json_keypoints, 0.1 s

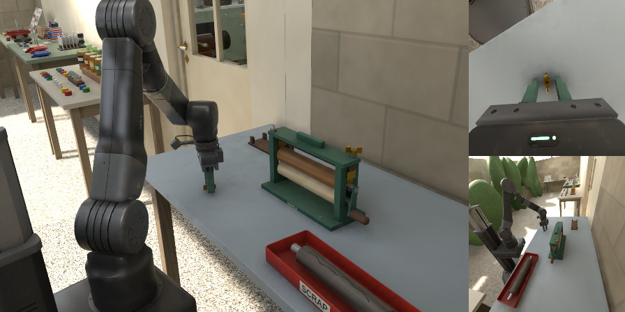R 443 167 14, 0 0 -100, 50 87 0, 34. Base. Camera -256 -797 619, 59 71 -40, 75 -66 -6
{"arm": {"points": [442.9, 167.2, 133.8, 429.4, 143.9, 13.8, 456.1, 190.6, 13.8]}, "base": [0.0, 0.0, 0.000]}

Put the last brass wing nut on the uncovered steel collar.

{"arm": {"points": [443.5, 166.7, 133.4, 438.5, 158.1, 13.4, 448.4, 175.5, 13.4]}}
